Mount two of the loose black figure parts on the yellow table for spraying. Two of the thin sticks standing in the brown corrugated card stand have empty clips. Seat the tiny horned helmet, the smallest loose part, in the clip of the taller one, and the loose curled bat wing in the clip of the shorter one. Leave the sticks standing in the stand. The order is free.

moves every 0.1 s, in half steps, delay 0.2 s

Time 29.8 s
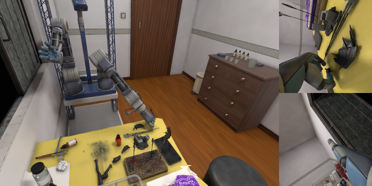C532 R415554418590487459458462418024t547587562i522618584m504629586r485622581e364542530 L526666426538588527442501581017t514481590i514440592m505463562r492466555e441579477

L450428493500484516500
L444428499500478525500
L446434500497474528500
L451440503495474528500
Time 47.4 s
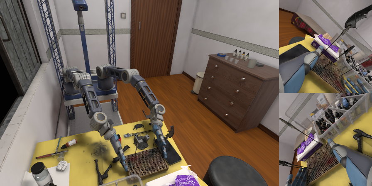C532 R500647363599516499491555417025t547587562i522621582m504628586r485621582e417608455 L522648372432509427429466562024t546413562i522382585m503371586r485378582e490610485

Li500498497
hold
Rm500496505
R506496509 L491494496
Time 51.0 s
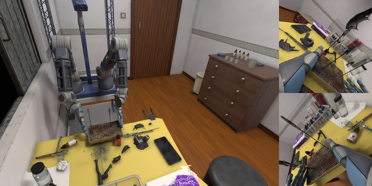C532 R443645408599516499491555417025t547587562i522621582m503629586r485621582e387560477 L465647417432509427429466562023t546413562i522383586m503371586r485378582e470564505

R509512504 L491512498
R509508504r500494506 L491508498
R508504506m501496504 L491504498
R508502506m500495505 L491502498
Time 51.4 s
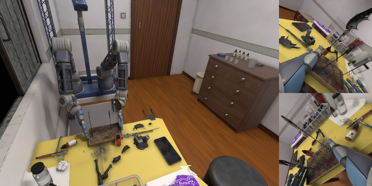C532 R443649408599516499491555417025t547587562i522621582m504629586r485621582e389562474 L465651417432509427429466562023t546413562i522382585m503371586r485378581e472567502

Rm500495504
Rm500496504 L491500498
Rr500494506
Lr500510509
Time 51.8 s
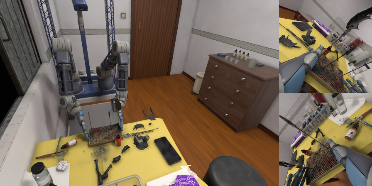C532 R443651408599516499490555417025t547587562i522621582m504629586r485621582e389562474 L465652417432509427429466562023t546413562i522382585m503371586r486378581e472568502

Rm500496505
hold
R505498503m500496504 L494498500
R502498501r500494507 L498498501i500501500
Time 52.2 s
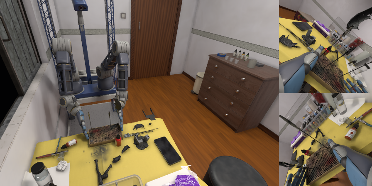C532 R443651408599516499490555417025t547587562i522621582m504629586r485621582e389562474 L465652417432509427429466562024t546413562i522382585m503371586r486378581e473568502

R498496501 L502498501i500498497r500510510
R494494502r500496505 L505494505r500510509
R491480505m500497503r500495505 L505478511
R486460508m500499502r501495505 L505460517
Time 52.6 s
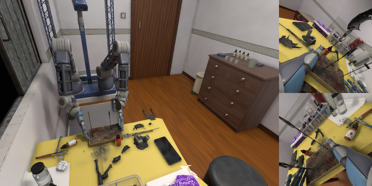C532 R442651408599515500491555417024t547587562i522621582m504627587r485620584e389562473 L466652417432509428430466562023t546413562i522383586m503371586r485381585e473568502

R478436516m500500501r501496504 L505438528
R471422524m500502498r501498502 L506424536
R473430524m500502497r500501498 L505430534r500497498
R482450517m500502497r500503496 L502450524r500493494
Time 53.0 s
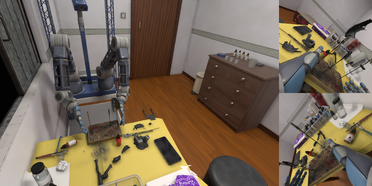C532 R439641411599514501492556417024t547587562i522621582m504626589r486616589e385558479 L467642422431508428431465563023t546413562i522382585m503371586r485388591e470562508

R491474511m500502498r500505495 L502472514r500492493
Rr500505495 Lr500494494
L499498502r500496496
R500498500
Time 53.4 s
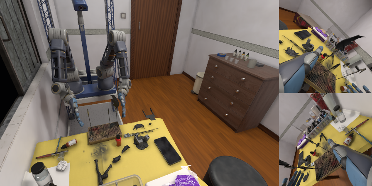C532 R436632414599514501493556417025t547587562i522621582m504629586r486620584e380551488 L468633426431508428431465563023t546413562i522382585m503371586r485382585e465555517

hold
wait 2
Lt509507504i499501502m500504504r500501501
Lt519528518i495511510m499537519r501516512
Lt513553532i493522516m500577508r503560516
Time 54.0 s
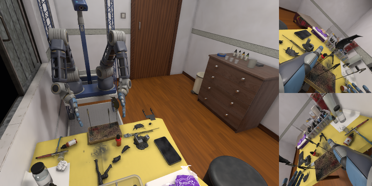C532 R436632414599514501493556417025t547587562i522621582m504629586r485622582e380551488 L468633426431508428431465563024t546413562i522382585m503371586r485379582e465555517

Lt484573538i492524515m502583477r506583488
Lt452575527i495520511m503557458r506568464
Lt456552512m502521466r504533457
Lt468529500
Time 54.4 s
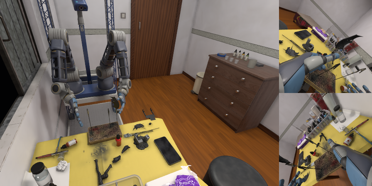C532 R436632414599514501493556417025t547587562i522621582m504629586r485622582e380551488 L468633426431508428431465563029t555470598i514404600m504454587r489450591e465555517

Lt488512497m500501496
Ri501502498 Lt493505498m500500498
Rt509493504i500498503m500498502 Lr500500499
Rt519472517i498488512m500492507r501495505
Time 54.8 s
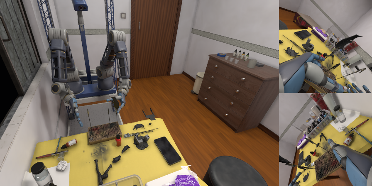C532 R436632414599514501493556417025t547587562i522621582m504629586r485622582e380551488 L468633426431508428431465563060t515510604i513411604m505464563r492467556e465555517

Rt512447532i496478518m500479515r502487511
Rt484427538i496472519m500468516r503481515
Rt452425527m500470512r503476514
Rt456448512i499488506m500480505r502482509
